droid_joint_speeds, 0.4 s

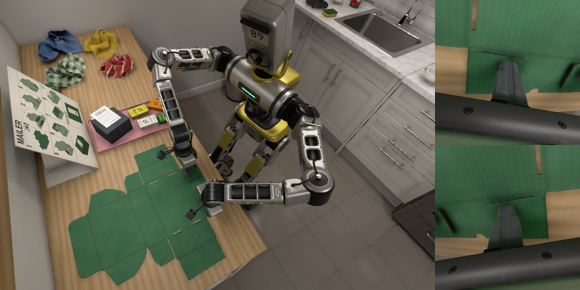R joints 108 12 -118 92 -70 51 83, 448 37 22, 6 27 -96, -20 -94 -27, 0. L joints 100 44 -110 91 -69 69 29, 477 175 23, -5 -26 -96, -19 -94 27, 0. Torso joints 357. Base. Camera 700 410 864, -43 -39 -81, -75 66 7

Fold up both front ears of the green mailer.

[0.06, 0.04, -0.01, 0.29, -0.08, -0.05, 0.06, 1.00, 0.09, 0.29, -0.06, 0.55, -0.18, -0.13, 0.45, 1.00, 0.000, 0.000, 0.000, 0.000]
